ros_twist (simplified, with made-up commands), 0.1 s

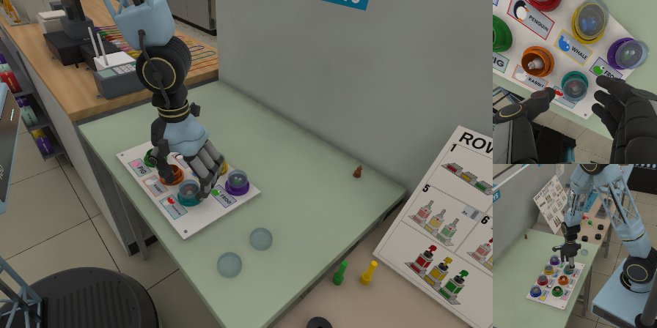R 486 -64 68, 2 -2 -100, 71 -70 3, 72, tips 0 -49 176, 30 46 178, 0 47 178, -30 46 178. Base. Camera 381 -567 548, 35 67 -65, 90 -44 2

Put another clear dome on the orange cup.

twist: {linear: {x: 0.008, y: -0.079, z: 0.067}, angular: {x: 0.00, y: 0.00, z: 0.00}}
gripper: {position: 0.073}
thumb: {thumb_x: 0.000, thumb_y: 0.000, thumb_z: 0.000}
index: {index_x: 0.000, index_y: 0.000, index_z: 0.000}
middle: {middle_x: 0.000, middle_y: 0.000, middle_z: 0.000}
ring: {ring_x: 0.000, ring_y: 0.000, ring_z: 0.000}
cmd_vel: {linear: {x: 0.000, y: 0.000}, angular: {z: 0.00}}
